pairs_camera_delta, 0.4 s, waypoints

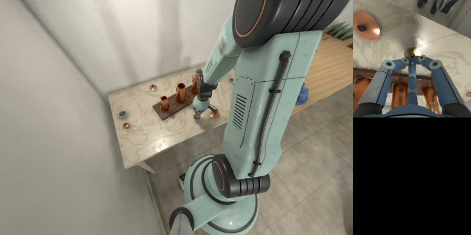R 134 -25 730, 0 52 85, -96 23 -14, 1, tips 0 -7 146, 7 4 146, -9 5 146. Base. Camera 701, 0 -51 -86

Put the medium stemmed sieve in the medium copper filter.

position x=-55 y=-138 z=-51 rotation rx=-0.1 ry=+0.0 rz=+0.0 grip=-1 thumb thumb_x=+0 thumb_y=+6 thumb_z=-3 index index_x=-7 index_y=-4 index_z=-5 middle middle_x=+7 middle_y=-4 middle_z=-4
